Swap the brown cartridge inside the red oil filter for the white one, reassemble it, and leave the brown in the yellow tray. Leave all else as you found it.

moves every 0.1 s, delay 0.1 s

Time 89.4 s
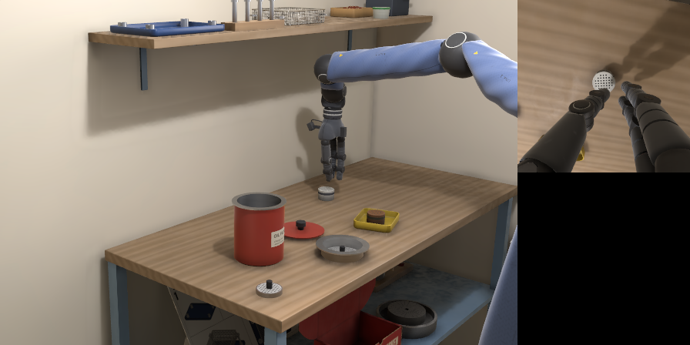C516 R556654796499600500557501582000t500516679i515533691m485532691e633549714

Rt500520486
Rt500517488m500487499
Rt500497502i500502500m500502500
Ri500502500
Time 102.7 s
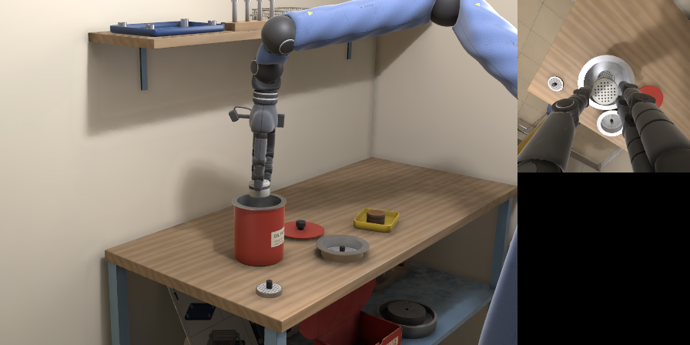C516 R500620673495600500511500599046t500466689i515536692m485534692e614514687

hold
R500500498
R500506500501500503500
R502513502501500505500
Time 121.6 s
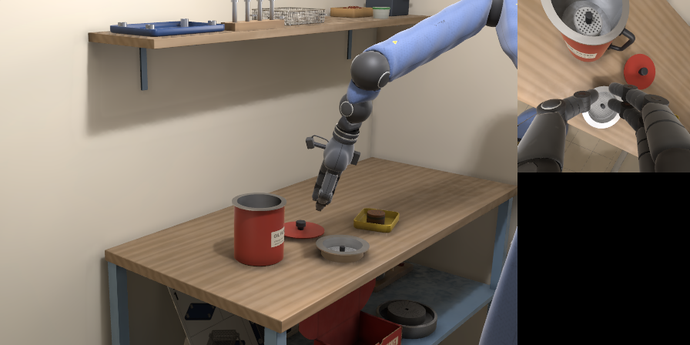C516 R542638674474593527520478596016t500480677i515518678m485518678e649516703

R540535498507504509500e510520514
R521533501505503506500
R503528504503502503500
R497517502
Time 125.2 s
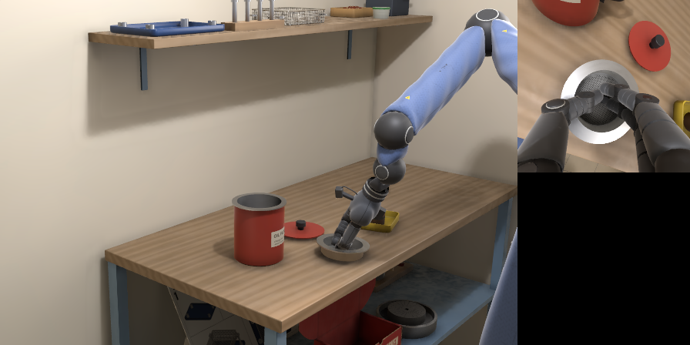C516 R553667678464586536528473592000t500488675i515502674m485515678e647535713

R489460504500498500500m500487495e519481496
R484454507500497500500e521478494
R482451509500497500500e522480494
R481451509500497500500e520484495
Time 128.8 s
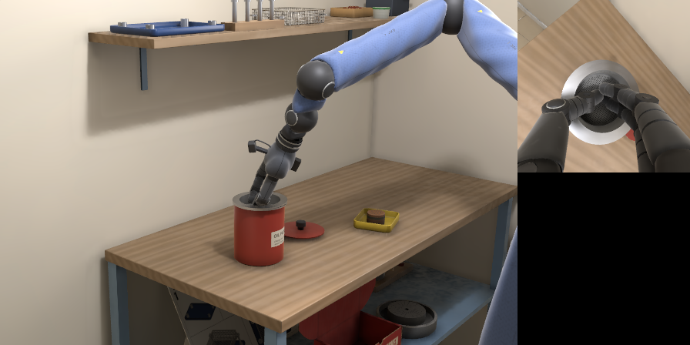C516 R499637672463587532510469595000t500488675i515501674m485515678e619520694

hold
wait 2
Rt500504498i500499499m500492497
Rt500501500i500499500m500499500
Rt500498500i500502500m500501500
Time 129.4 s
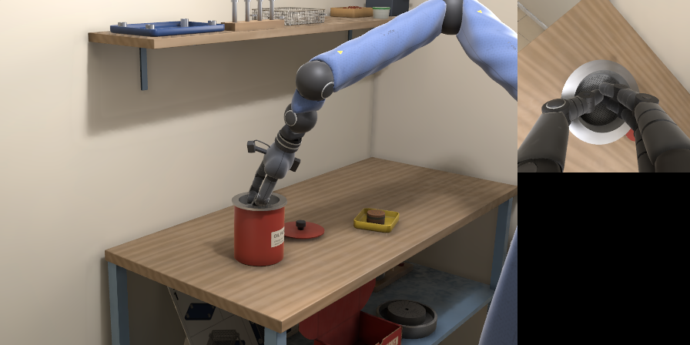C516 R499637672463587532510470595000t500488675i515501674m485515678e618520693

Rt500497500i500503500m500503500
Rt500496499i500505500m500504499
Rt500491501i500514502m500508500
Rt500480501i500523503m500515500
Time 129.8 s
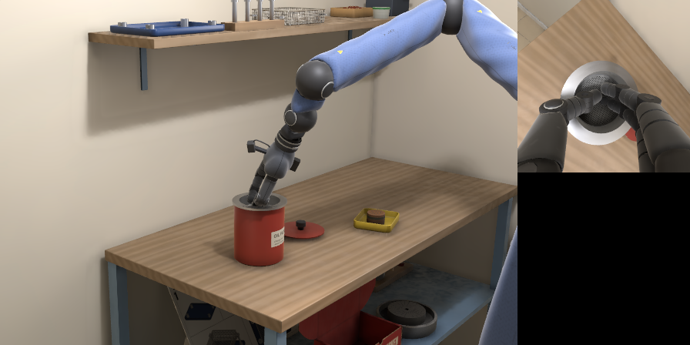C516 R499637672463587532510470595007t500484675i515508674m485520678e618520694

Rt500477501i500521503m500511500
Rt500477501i500514502m500506500
Rt500481501i500507501
Rt500483502m500503501
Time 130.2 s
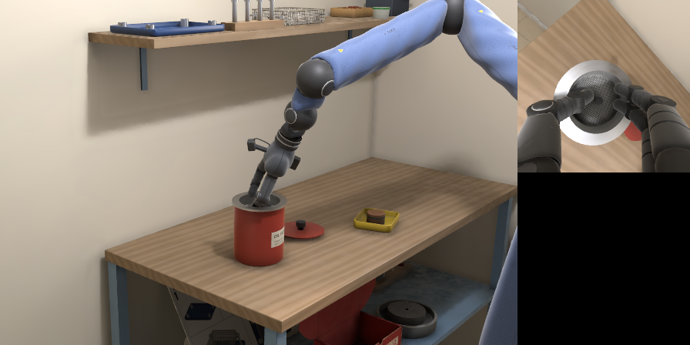C516 R499636673463587531510470595035t500470675i515528677m485528677e619520694

Rt500485502m500504501
Rt500494502m500503501
Rt500503500i500496499m500499500
Rt500509499i500492498m500495499
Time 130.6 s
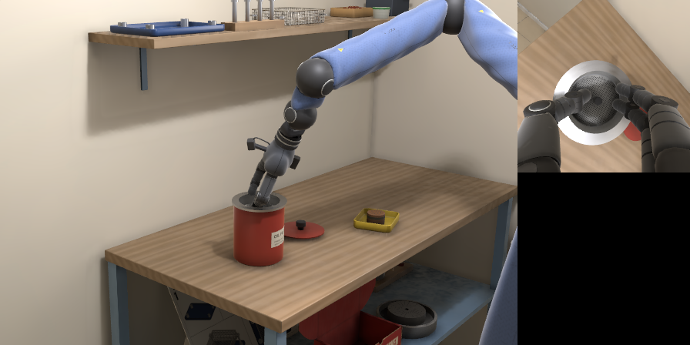C516 R499636673463588531510471595038t500468675i515529678m485527677e619520694

R500503496t500498502i500502501m500503501
R501497496t500492503
R501488497t500489504
R503479499t500490503i500502500m500502500
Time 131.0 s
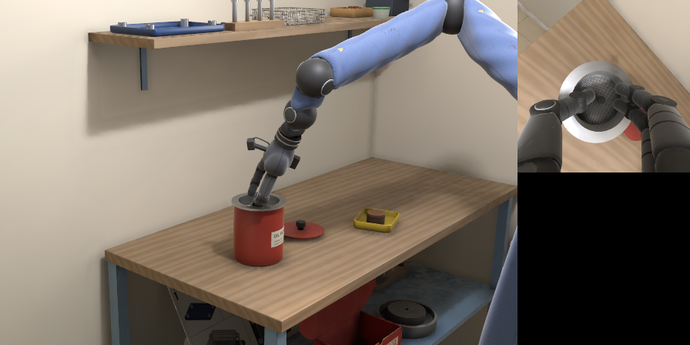C516 R499635672463588531510470595035t500472676i515529678m485529678e619520694

R506473504501501500500t500496501
R515477514500503501500t500501500e522491505
R525487526499505502500t500503499e532498515
R532495535499507503500e539505522
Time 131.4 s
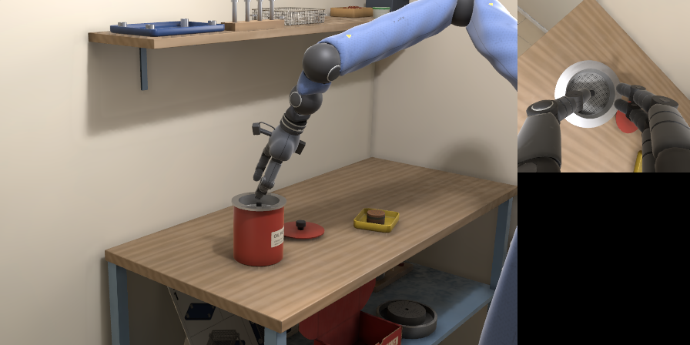C516 R505626679463587533514470595041t500467677i515530678m485530678e629515696

R534500538498507503500e541509523
R534501537498507502500
R534502535499507502500
R533505535499508502500
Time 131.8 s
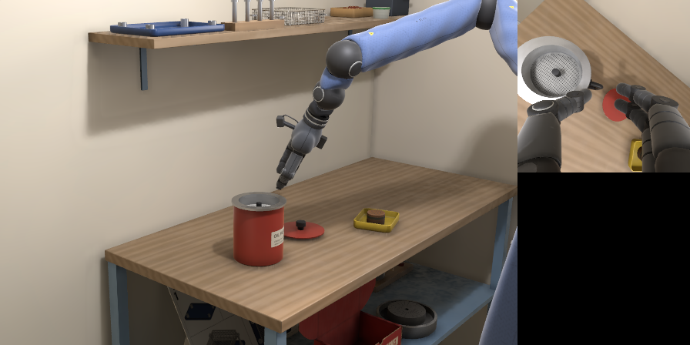C516 R518627693463587534523474594040t500468677i515530678m485530678e643517702

R533508535499508503500e539516518
R530516532499508503500e534519517
R525527527498508503500e525523517
R517539518498508502500
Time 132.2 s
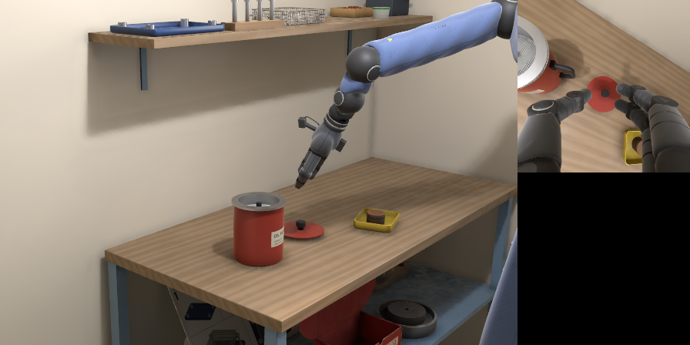C516 R532632708463586536535477591040t500468677i515530678m485530678e659523710

R507545507499508503500
R500543502499506502500
R496532502500503501500
R496518503e493512504
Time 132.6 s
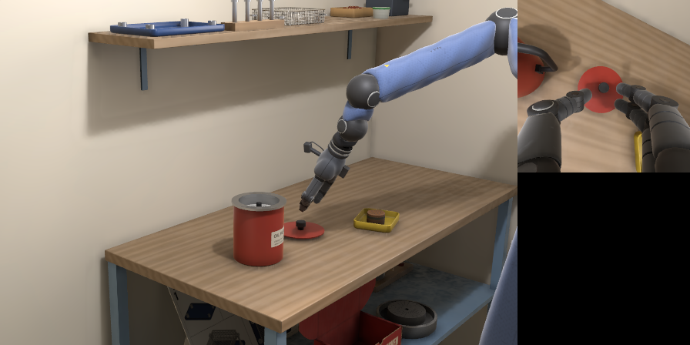C516 R534651712464585537545481587040t500468677i515530678m485530678e659534715

R498507500
hold
hold
hold
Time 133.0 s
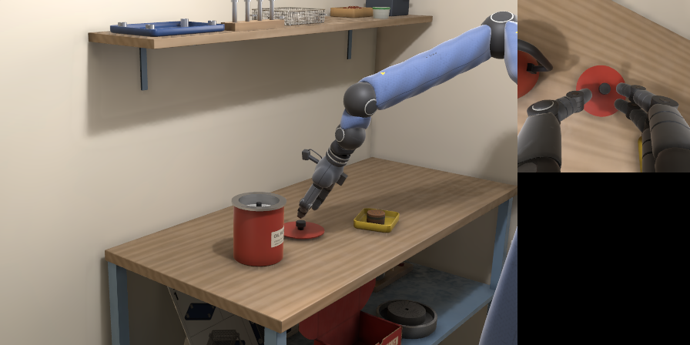C516 R534654713464585538545480587040t500468677i515530678m485530678e657536716

R497507504
R493516509499501500500
R491520510
R492518508500500501500
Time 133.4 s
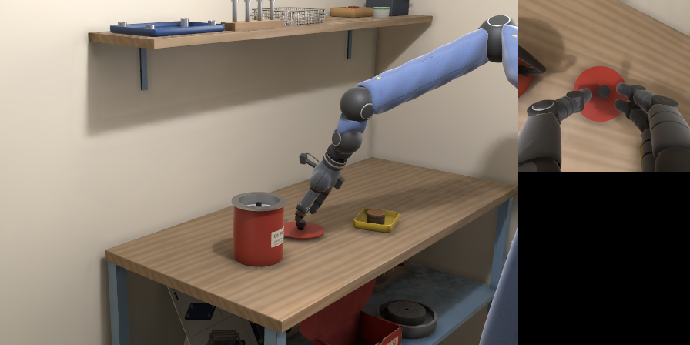C516 R531659716464586537546481587040t500468677i515530678m485530678e656539717

R494514505
R496510503
R497504501
hold
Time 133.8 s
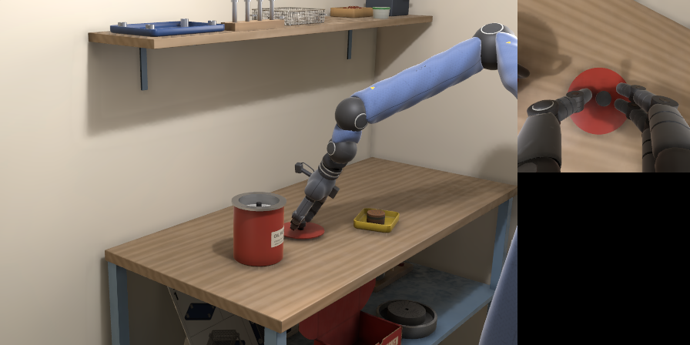C516 R529665719464585538546481587040t500468677i515530678m485530678e653544718

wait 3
Rt500505500i500496500m500496500
Rt500513500i500488500m500488500
Ri500488500m500488500
Rt500503499i500498499m500497499
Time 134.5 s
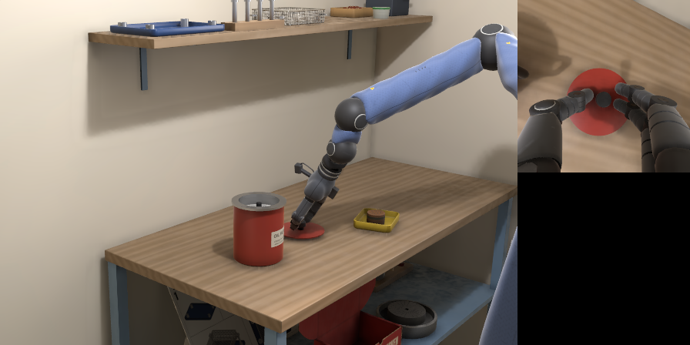C516 R529666719463585538546481587031t500473677i515526678m485526678e653544718

Rt500507497i500495498m500495498
Rt500512495i500493497m500490496
R500497499t500514495i500490497m500489497
R500488498m500488496
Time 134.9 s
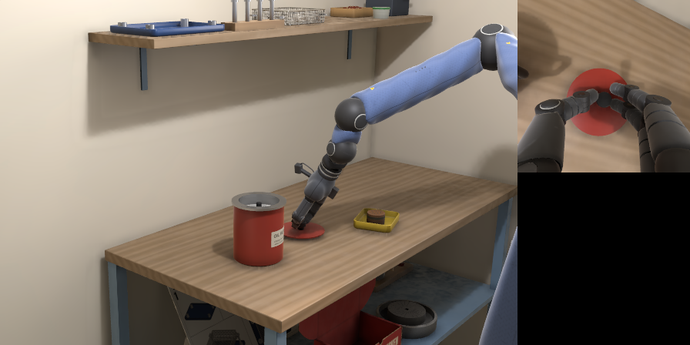C516 R529666719463585538546481587017t500480676i515518676m485522678e653544718

R500477498500499500500i500496499m500486496e507488497
R500462499500497500500i500497500m500485495
R501451499500495500500
R501446499500493500500t500511496m500484495
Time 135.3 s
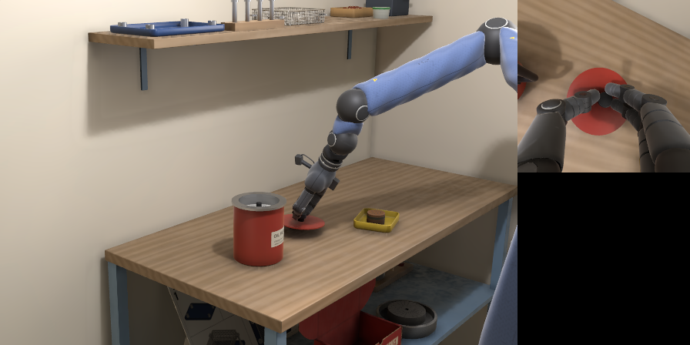C516 R529657719463585537544481588012t500482675i515511674m485523678e656539717

R500446498500492499500e520479494
R494447494500492499500e513478492
R487450488500492500500e506481492
R477463479500492500500e491486492
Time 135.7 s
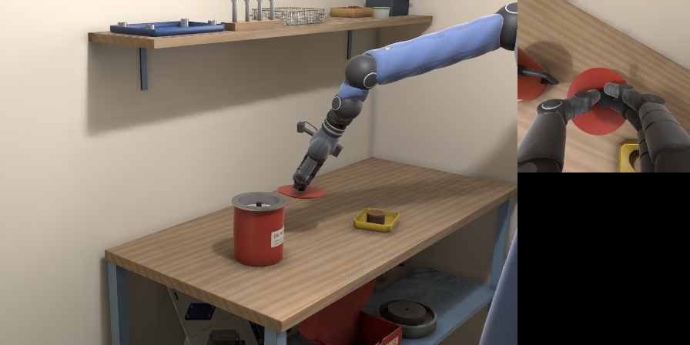C516 R528634718459585532534481592011t500483675i515510675m485523679e664530714

R468475472500492500500m500482494e477489491
R468487471500493500500
R475492477500495500500
R488496487
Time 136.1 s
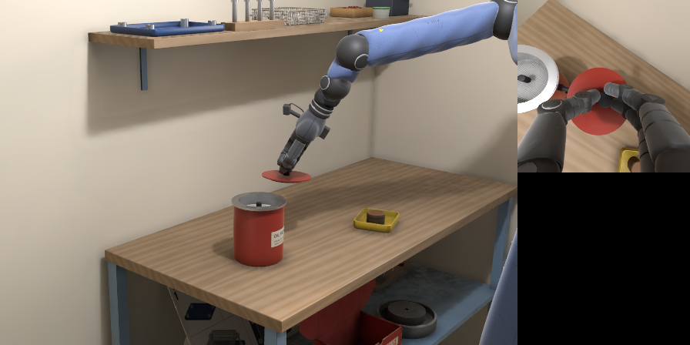C516 R516623708456585527523481595011t500482675i515510675m485523679e657524710

hold
Rt500510497m500483494
hold
R499498496
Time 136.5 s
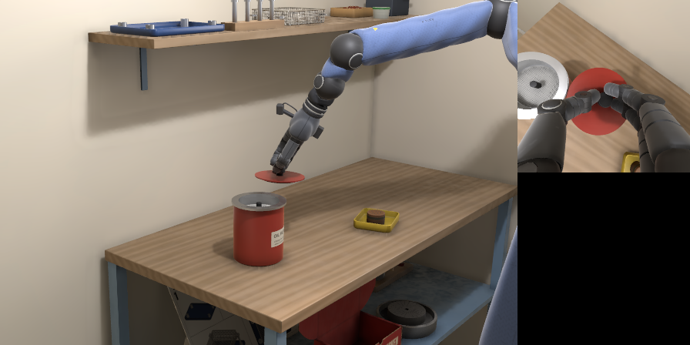C516 R513623705455585526521481596011t500482676i515509675m485523679e654523709

R494499484501500500500t500509497i500501501m500486496
R490499472t500507497i500502501m500487496
R486499463502500499500t500506498i500503501e473492488
R485498461t500505498m500488496e470490485
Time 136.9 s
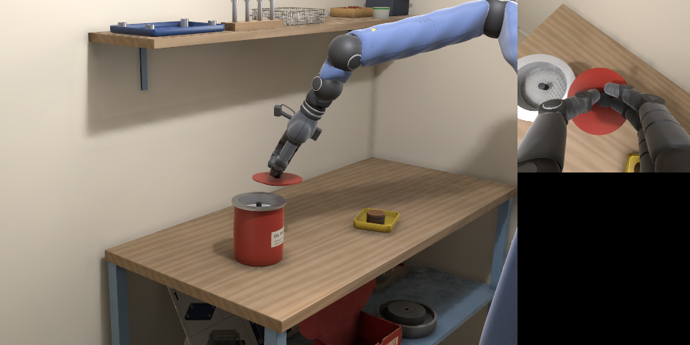C516 R511623699455585527521481596012t500482676i515510675m485523679e650522707

R485499459502500499500t500504499i500503501m500489497
R486500460
R486500461501500499500t500505498m500488496
R486500463501500499500m500490497
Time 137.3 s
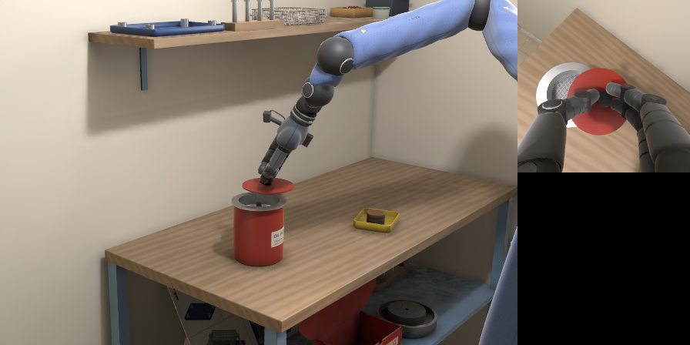C516 R504623683456585529521478595015t500481677i515513676m485522679e637517700

R490504473t500505498i500501500
R495508484
R498509494t500506498m500489496e492504499
R500508498t500507498i500499500
